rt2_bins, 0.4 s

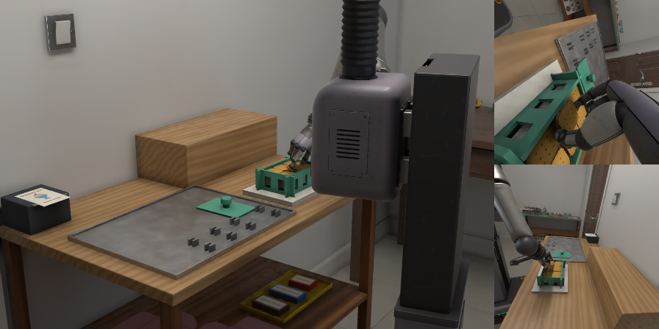R 310 -470 876, 37 -9 -93, 27 96 1, 25, tips 13 13 104, 12 65 105, 6 38 53, -8 36 47. Base. Camera -209 1184 1421, 36 -89 -30, -93 -37 -1

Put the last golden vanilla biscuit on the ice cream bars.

0 139 145 143 130 137 128 158 128 126 128 128 131 128 128 128 128 128 128 128 128 128 128
